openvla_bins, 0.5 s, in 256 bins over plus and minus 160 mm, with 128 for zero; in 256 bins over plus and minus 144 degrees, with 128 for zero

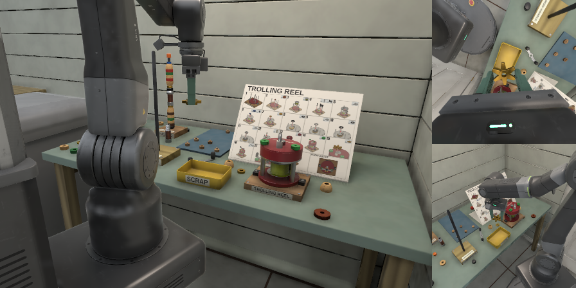R -69 -130 843, -2 94 33, -6 -33 94, 47. Base. Camera 417, 2 -94 -33

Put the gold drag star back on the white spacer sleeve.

213 141 94 128 119 125 87 128 128 128
